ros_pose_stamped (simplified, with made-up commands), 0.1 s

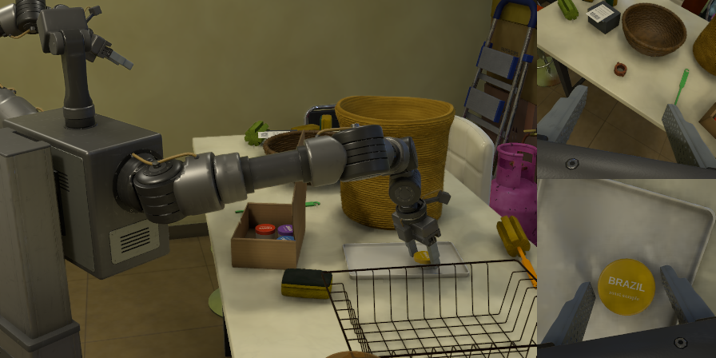R 659 -463 26, 33 -8 -94, -24 -97 0, 68. L 424 402 420, 78 -17 -60, -21 -98 0, 78. Base. Camera -706 -1352 800, 65 68 -34, 72 -70 -2
right_pose: {position: {x: 0.6588, y: -0.4629, z: 0.0264}, orientation: {x: 0.978, y: -0.120, z: 0.169, w: 0.022}}
right_gripper: {position: 0.0681}
left_pose: {position: {x: 0.4244, y: 0.4016, z: 0.4199}, orientation: {x: 0.891, y: -0.091, z: 0.443, w: 0.048}}
left_gripper: {position: 0.0780}
base: {forward: 0.0000, left: 0.0000, turn_left: 0.000}

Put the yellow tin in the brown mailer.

right_pose: {position: {x: 0.6580, y: -0.4631, z: 0.0263}, orientation: {x: 0.978, y: -0.120, z: 0.169, w: 0.022}}
right_gripper: {position: 0.0432}
left_pose: {position: {x: 0.4240, y: 0.4016, z: 0.4199}, orientation: {x: 0.891, y: -0.091, z: 0.443, w: 0.048}}
base: {forward: -0.0001, left: 0.0000, turn_left: 0.000}
